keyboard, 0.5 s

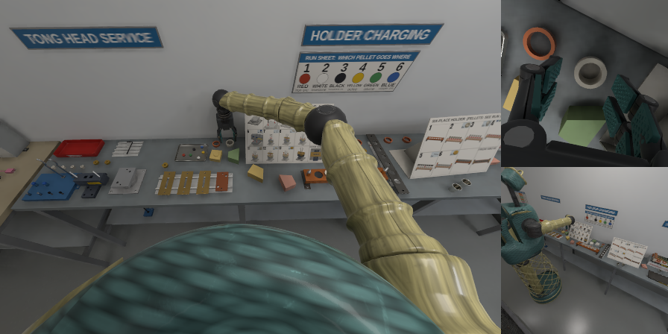R -125 720 721, 1 100 -2, 99 -1 16, 63. Base. Camera 1640, 0 81 59, 100 0 0

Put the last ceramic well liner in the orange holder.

> d1
